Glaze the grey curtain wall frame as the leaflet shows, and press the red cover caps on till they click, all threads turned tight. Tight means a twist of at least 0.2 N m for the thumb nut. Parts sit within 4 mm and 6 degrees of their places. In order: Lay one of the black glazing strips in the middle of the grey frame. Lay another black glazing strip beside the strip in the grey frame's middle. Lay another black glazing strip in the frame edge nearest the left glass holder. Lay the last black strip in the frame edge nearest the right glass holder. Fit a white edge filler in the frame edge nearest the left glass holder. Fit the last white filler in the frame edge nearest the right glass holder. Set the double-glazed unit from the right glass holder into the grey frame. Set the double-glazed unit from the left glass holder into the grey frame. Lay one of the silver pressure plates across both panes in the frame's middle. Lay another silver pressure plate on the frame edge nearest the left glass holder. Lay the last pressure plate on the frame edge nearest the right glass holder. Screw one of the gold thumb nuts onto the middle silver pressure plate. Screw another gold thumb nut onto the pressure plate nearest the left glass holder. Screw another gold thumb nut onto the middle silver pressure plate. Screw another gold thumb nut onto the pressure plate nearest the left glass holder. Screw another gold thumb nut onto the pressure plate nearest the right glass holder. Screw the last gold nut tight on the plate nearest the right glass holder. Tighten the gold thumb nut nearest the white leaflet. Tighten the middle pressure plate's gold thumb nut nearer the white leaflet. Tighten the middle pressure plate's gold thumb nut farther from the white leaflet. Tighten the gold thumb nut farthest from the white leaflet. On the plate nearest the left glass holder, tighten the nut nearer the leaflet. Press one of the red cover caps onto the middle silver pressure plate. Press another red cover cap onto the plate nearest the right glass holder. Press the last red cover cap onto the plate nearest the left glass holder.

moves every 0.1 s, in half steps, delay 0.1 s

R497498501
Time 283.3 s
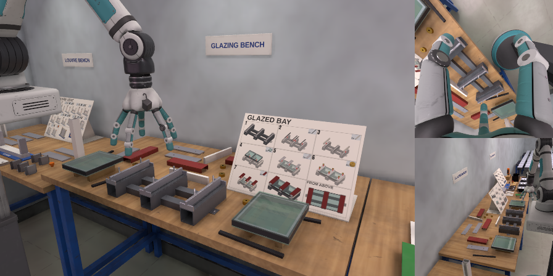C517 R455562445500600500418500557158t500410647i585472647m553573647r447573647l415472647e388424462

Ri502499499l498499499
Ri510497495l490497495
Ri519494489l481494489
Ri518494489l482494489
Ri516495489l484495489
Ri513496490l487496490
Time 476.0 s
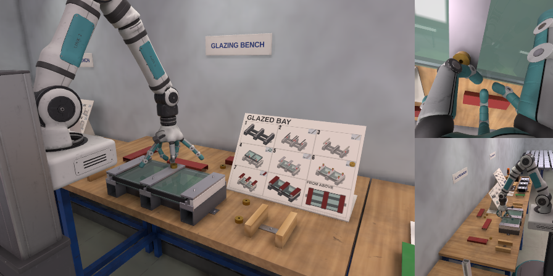C517 R465604512501600500471501596028t500483629i613463629m514520633r486520632l387464629e425457473

R494500444t500496502
R453496473
R432498502
R430500524t500502499
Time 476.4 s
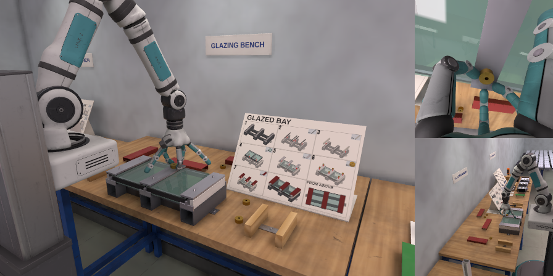C517 R468605502500600501470499595034t500473634i613463629m514520632r486520632l387464629e426456468

R454502549t500508497
R495502560t500507497
R546500538t500502499
R580498506
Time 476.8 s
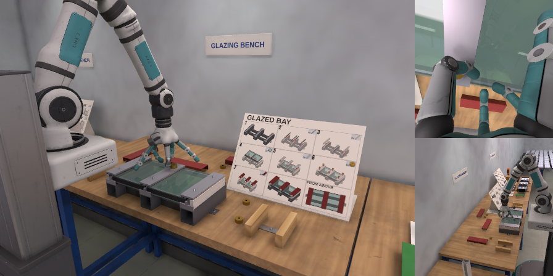C517 R458605510500600500470500595033t500475632i613463629m514520632r486520632l387464629e422456471

R581500466t500494504
R545506431t500492505
R494500444t500497502
R455496473
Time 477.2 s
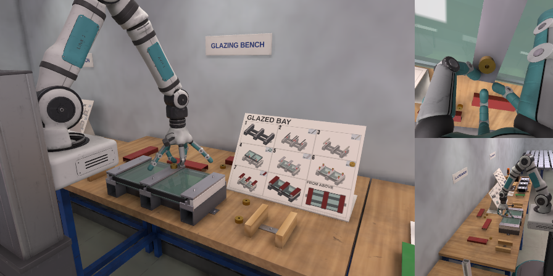C517 R472606505499600500471500596032t500476632i613463629m514520632r486520632l387464629e429458470

R434498503
R429500518t500502499
R448502519t500508497
R480502513t500508497
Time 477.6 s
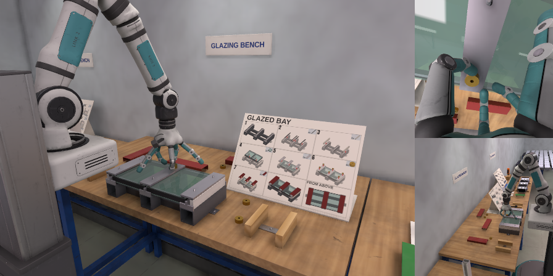C517 R460605503500600500470500595036t500470635i613463629m514520632r486520632l387464629e423455468

Rt500502499
hold
hold
hold
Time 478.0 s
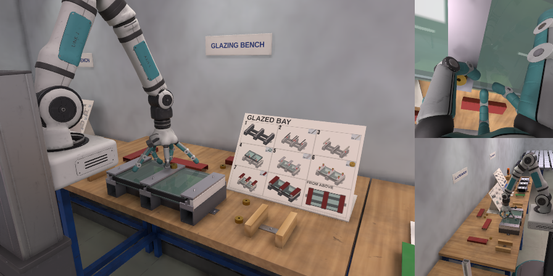C517 R458605505500600500470500595032t500476632i613463629m514520632r486520632l387464629e422455469

R504498524
R513498546
R547500536
R578500509
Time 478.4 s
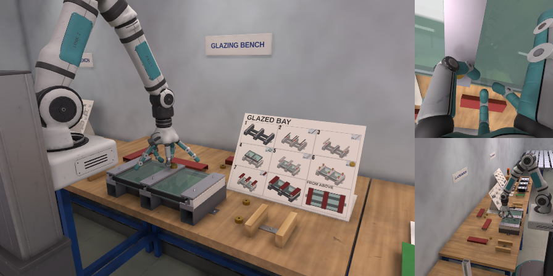C517 R458605510499600500470500596032t500476632i613463629m514520632r486520632l387464629e423456471

R584500470t500494504
R549506433t500492505
R495500442t500497502
R452496472
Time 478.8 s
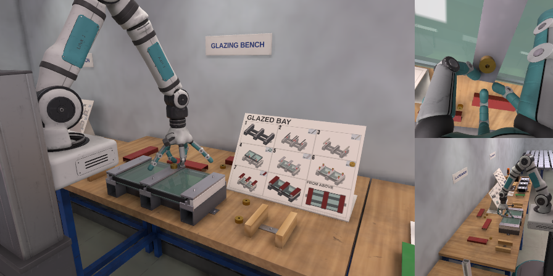C517 R472606505499600500471500596032t500476632i613463629m514520632r486520632l387464629e429458470

R431498504
R428500525t500503499
R455504547t500509497
R486504560t500509496
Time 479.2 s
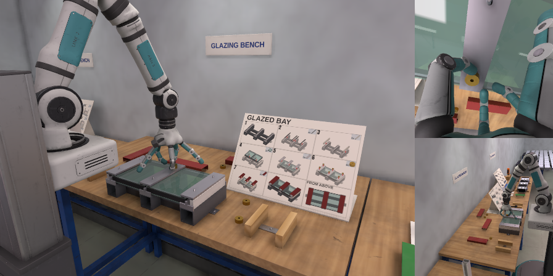C517 R460605503500600500470500595037t500469635i613463629m514520632r486520632l387464629e422455468

R503500539t500502499
hold
hold
hold
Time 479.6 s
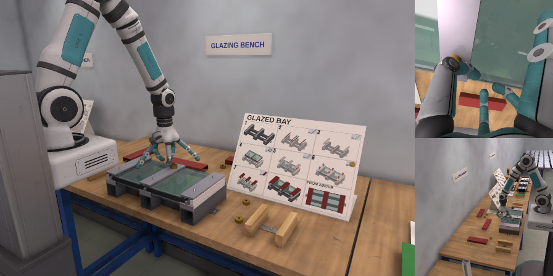C517 R459605512500600500470500595032t500476632i613463629m514520632r486520632l387464629e423456472

hold
hold
R512484508t500497500m502502500r498502500
R527472518t500496500
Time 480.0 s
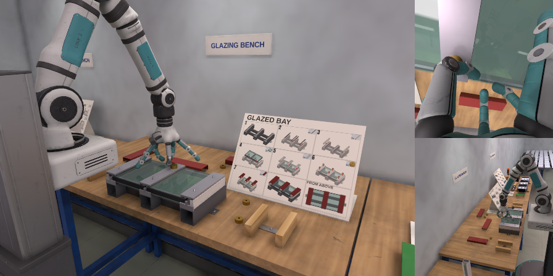C517 R459605512500600500470500595032t500476632i613463629m514520632r486520632l387464629e423456472

R551478536501502507500
R572492553501504516500t500499500
R586500565502504523500
R592502567502506528500
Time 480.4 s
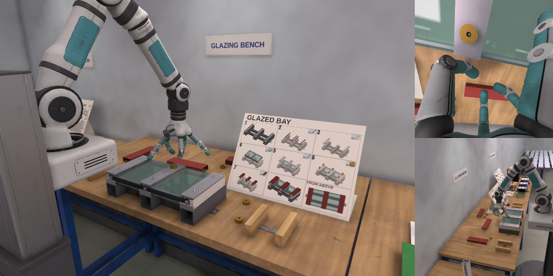C517 R471601521492600501472497596038t500473632i613463629m516522632r484522632l387464629e428459475

R593502568503508530500
R592502567503508530500
R585510562503506526500
R574520554502504519500
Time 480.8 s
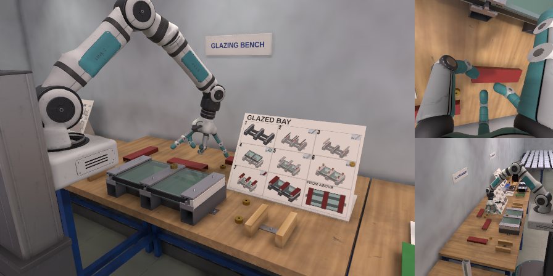C517 R490602536470595502479491597038t500473632i613463629m516522632r484522632l387464629e446475484

R544534533501502512500
R517542511502502505500
R500528500
hold
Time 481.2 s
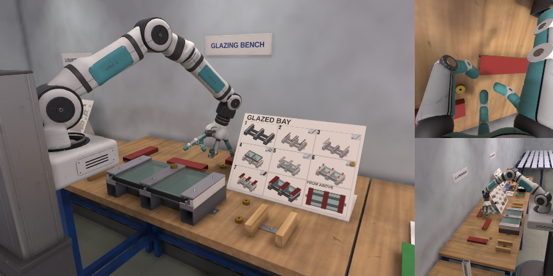C517 R498610542462592503481489598038t500473632i613463629m516522632r484522632l387464629e457490490

hold
hold
R499512497
R499524497
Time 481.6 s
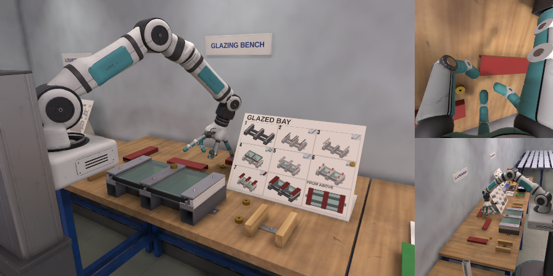C517 R498610542462593504481488598038t500473632i613463629m516522632r484522632l387464629e457491490

R498526499
R500518500
R498514499
R499510497
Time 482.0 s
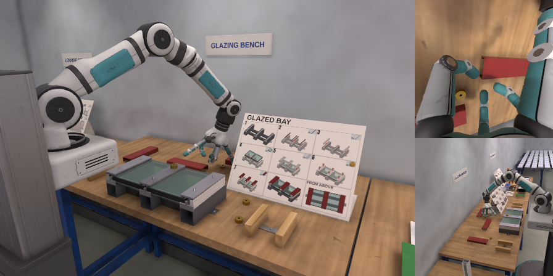C517 R498616543462593504481488598038t500473632i613463629m516522632r484522632l387464629e458493491

hold
R497504496
R484504492l500499500
R469504487
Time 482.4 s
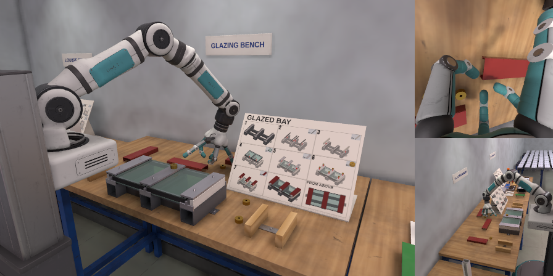C517 R497616542464593504481489598038t500473632i613463629m516522632r484522632l387464628e458493491

R461502485
R463500484
R477500489
Rl505501505
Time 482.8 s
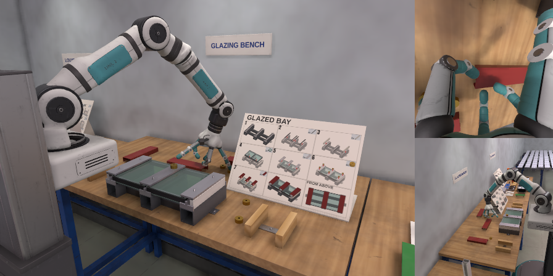C517 R491617540464593504481489597038t500473632i613463629m516522632r484522632l383462625e455489491

Rl506501506
hold
R496498498l508502508
R496490498l506501506
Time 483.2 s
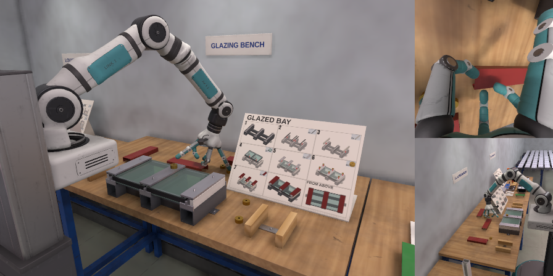C517 R490616540464593504481489597038t500473632i613463629m516522632r484522632l384462626e455489491

R498478499
R508468506l504501504
R519464516498504499500l501501501
R531474527489528495500l498500498
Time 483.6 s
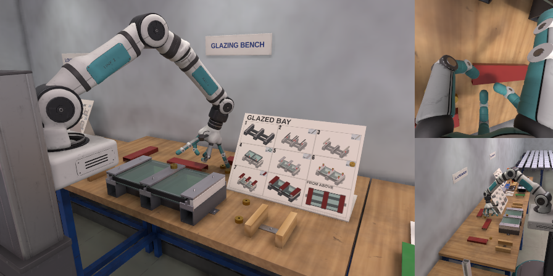C517 R491612541463593504481489598038t500473632i613463629m516522632r484522632l390463632e454487490

R540488536480554490500
R541496534476572486500
R537498525475580483500
R535496515476584481500
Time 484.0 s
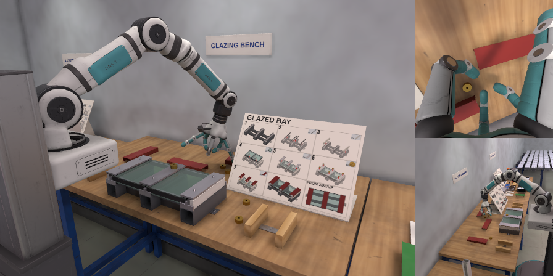C517 R500610548472596503522503597038t500473632i613463629m516522632r484522632l388463630e454490492

R536498504478586480500
R535498493483586480500
R534498481486586482500
R533496469489586481500
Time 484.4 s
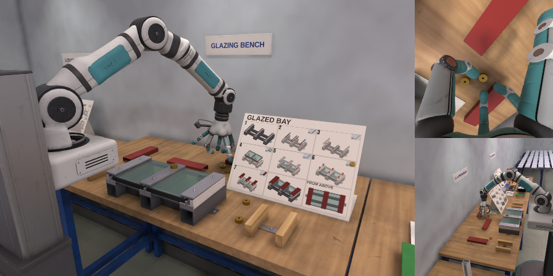C517 R508610548487599501576509564038t500473632i613463629m516522632r484522632l388463629e453489493

R533502460492582480500
R536516453496562485500
R536532449498538490500
R524546465499518497500
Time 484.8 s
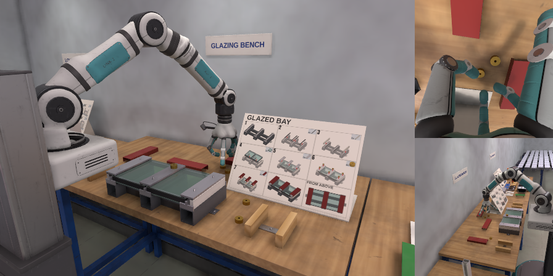C517 R516612540499600500598501517038t500473632i613463629m516522632r484522632l388463629e453486490

R509546487
R498530499
hold
hold
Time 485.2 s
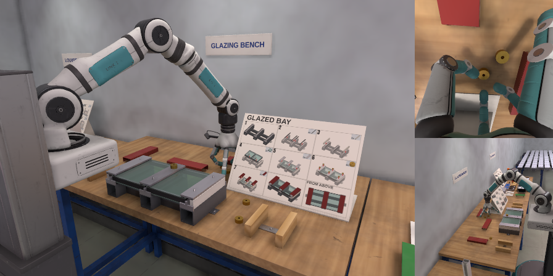C517 R518620537499600500599501513038t500473632i613463629m516522632r484522632l388463629e457491490

hold
hold
hold
R501514498
R502532496
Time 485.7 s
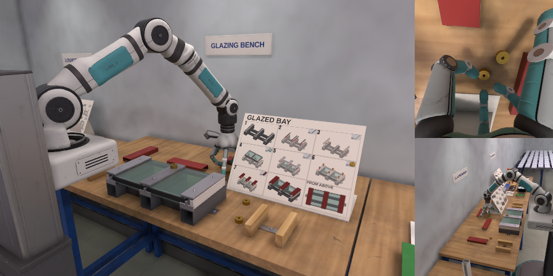C517 R518620537500600500599500513038t500473632i613463629m516522632r484522632l388463629e457491490

R502540496501500498500
R501532498
R498518499
hold
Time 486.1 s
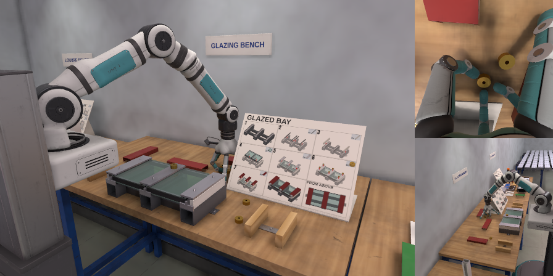C517 R519627537500600500599500513038t500473632i613463629m516522632r484522632l388463629e459495491

hold
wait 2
R499500497t500502500m499499500r501499500
R499502497t500505500m497496500r503496500
hold
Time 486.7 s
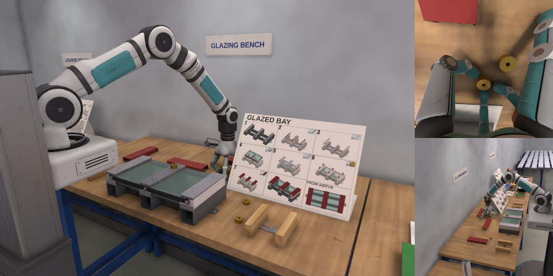C517 R519628537500600500599500513038t500473632i613463629m516522632r484522632l388463629e459496491

Rt500504500m497496500r503496500
Rt500504500m497496500r503496500
Rt500504500m497496500r503496500
Rt500504500m497496500r503496500
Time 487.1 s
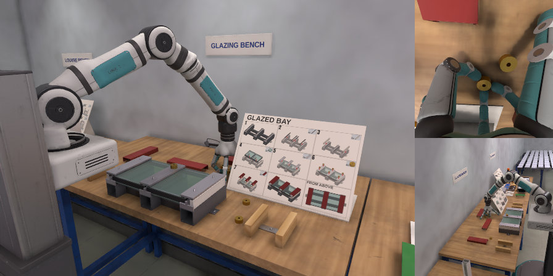C517 R519629537500600500599500513027t500479632i613463629m512517632r487518632l388463629e459496492

Rt500502500m500499500r503496500
Rt500500499r500499500
Rt500503498i498501502m498497498r501498498l502501502
R498496499t500505496i494502505m496495496r502497496l506502505
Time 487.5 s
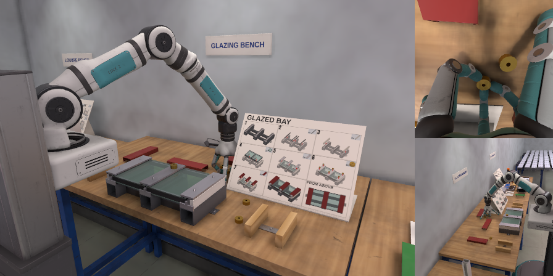C517 R519628537500600500599500513022t500481633i613463629m511516633r490515633l388463629e459496491

R498474499t500506496
R500446500i494502505r503496497l506502505
R501416498i494502505l506502505
R495396497500498500500i494502505m497495497l506502505
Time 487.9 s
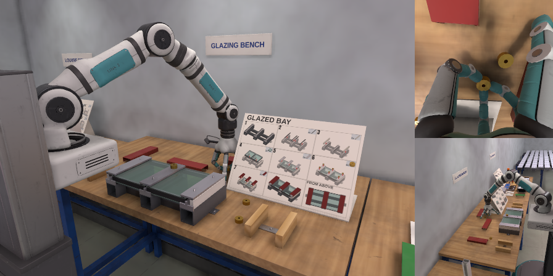C517 R519623537500600500599500513020t500482632i607465634m510515632r489514632l393465634e458492490

R476388495500490500500t500506497i494502504l506502504
R451396491499478502500i494502504l506502504
R420424485499460502500i494502504l506502504
R396454480500446500500t500506496i493502504r504496497l507502504
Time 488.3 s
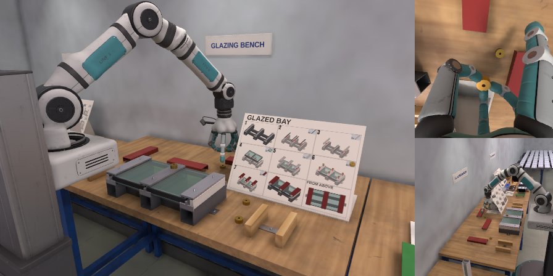C517 R514601536500600500598500521020t500482632i600468639m510515632r489514632l400467639e449478485

R384478478500434500500i493502504l507502504
R379492478497426501500
R379498478497420501500i495502503l504502502
R379498478499416502500
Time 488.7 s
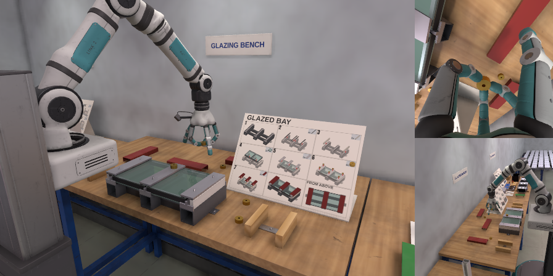C517 R490595532501600500578499563020t500482632i593470643m511515632r490514632l407469643e434464480

R380498477501416503500i497501501l503501501
R380498477499418502500
R380498477500420500500
R380500477500426500500
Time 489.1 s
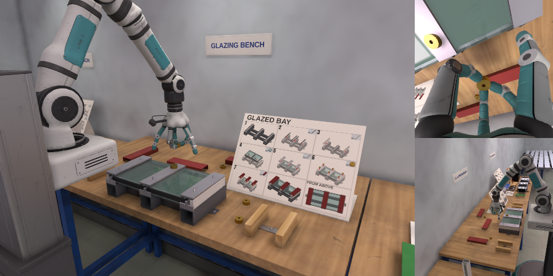C517 R464595528501600500527500596020t500482632i589471645m511515632r490514632l411471645e421457475

R384500478499436502500
R392502480499448502500
R413506482501466503500
R440510486501480503500
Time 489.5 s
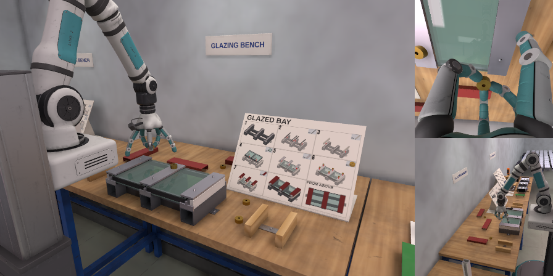C517 R439596523501600500479500598020t500482632i589471645m511515632r490514632l411471645e410452469

R470508492
hold
R501498498
hold
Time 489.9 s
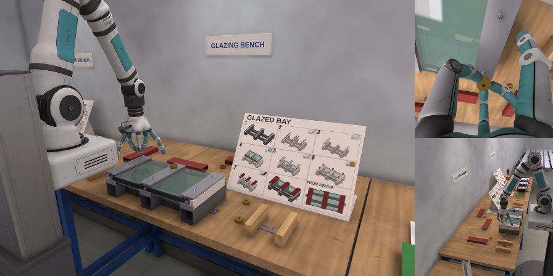C517 R431597522500600500470500595020t500482632i589471645m511515632r490514632l411471645e407451468

R501498498
R501502498
R501508498
R501510498
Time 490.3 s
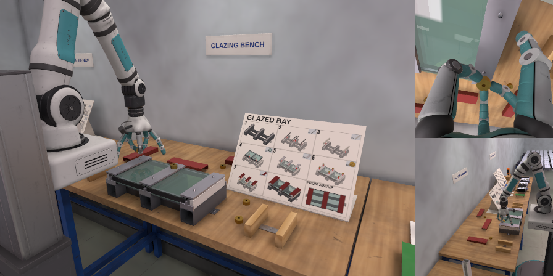C517 R431598522500600500470500595020t500482632i589471645m511515632r490514632l411471645e407451468

R501508498
R499508497
R499508497
R501510498
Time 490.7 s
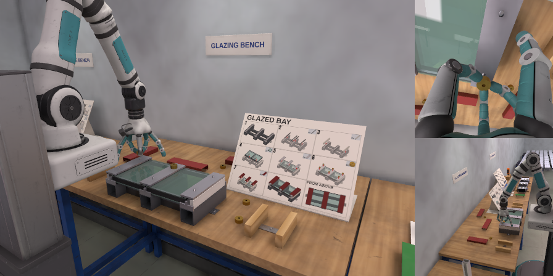C517 R430600522500600500470500595020t500482632i589471645m511515632r490514632l411471645e408452470

R502510496
R502508496
R501508498
R501508498
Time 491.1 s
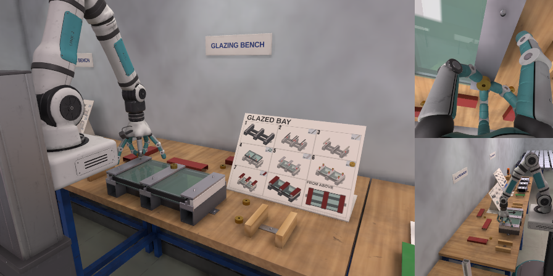C517 R431602522500600500470500595020t500482632i589471645m511515632r490514632l411471645e409453472

R499508497
R500508496
R502508496
R501496498
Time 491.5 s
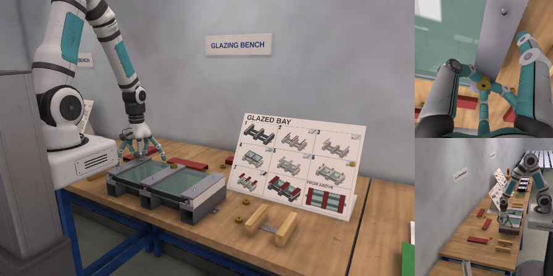C517 R431605522500600500470500595020t500482632i589471645m511515632r489514632l411471645e410454474

hold
hold
Rt500507495m495495496
hold
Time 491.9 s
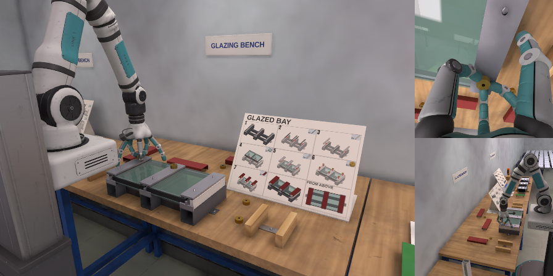C517 R431604522500600500470500595020t500482632i589471645m511514632r489514632l411471645e410454474

hold
R500500500
hold
R498500499
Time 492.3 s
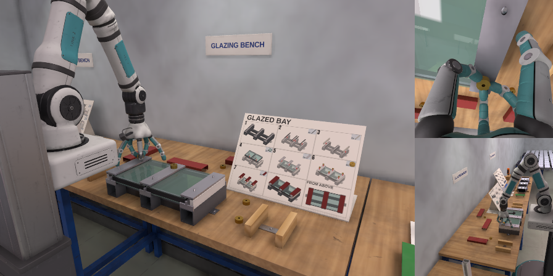C517 R431604522500600500470500595019t500482632i589471645m510514632r489514632l411471645e410454474

R496502498
R497502496
R500500496
R503500495
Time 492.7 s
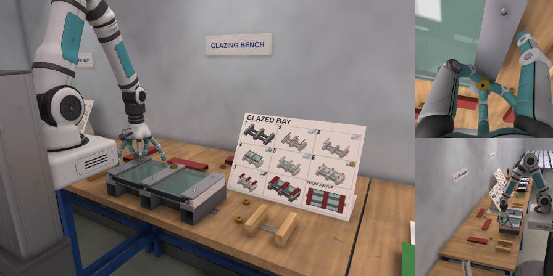C517 R430605522500600500470500595019t500482632i589471645m510514632r489514632l411471645e410454474

hold
R504500497
R504500500
hold
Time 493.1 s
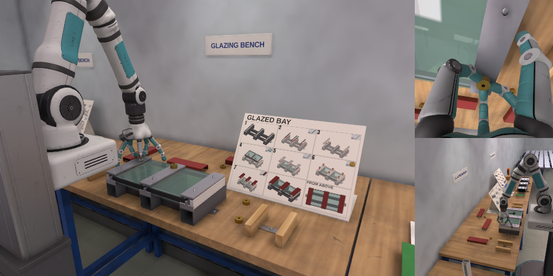C517 R431605522500600500470500595019t500482632i589471645m510514632r489514632l411471645e410454474

R502500501
R499500502
R499502502
R500502500
R501500498
